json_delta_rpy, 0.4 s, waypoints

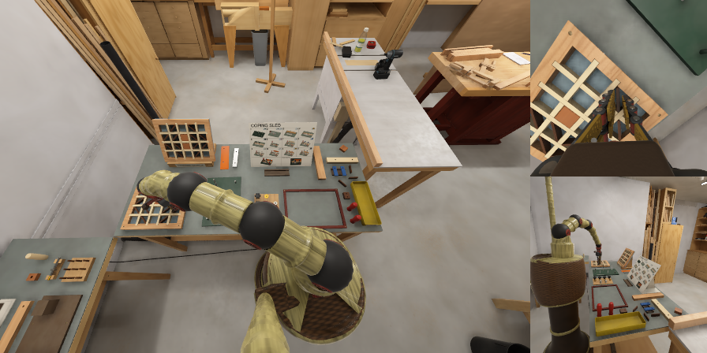R 500 615 909, 1 1 -100, -83 -56 -1, 14. Base. Camera 44 189 1890, 48 -11 -87, -22 -98 1

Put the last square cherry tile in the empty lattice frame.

{"arm": {"position": {"x": 19.1, "y": -141.3, "z": 76.4}, "rotation": {"roll": -0.2, "pitch": 0.0, "yaw": -0.5}, "grip": 0.41}, "base": {"forward": -0.1, "left": -0.2, "turn_left": 0.0}}
